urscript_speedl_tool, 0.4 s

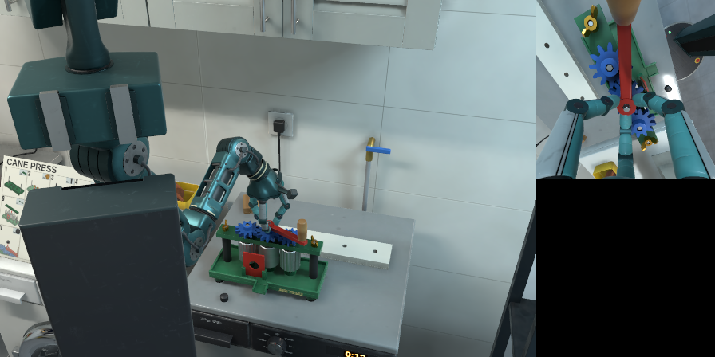R -13 891 1177, 6 100 -6, -94 4 -33, 21, tips 0 -18 151, 18 10 152, -15 9 150. Base. Camera 1929, -1 54 84, 100 2 0

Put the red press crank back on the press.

speedl(in_tool([0.000, 0.000, -0.001, 0.03, 0.01, -0.16]), a=5)
rq_move(245)
set_thumb([0.000, 0.000, 0.000])
set_index([0.000, 0.000, 0.000])
set_middle([-0.003, 0.000, 0.004])
set_base([0.000, 0.000, 0.000])
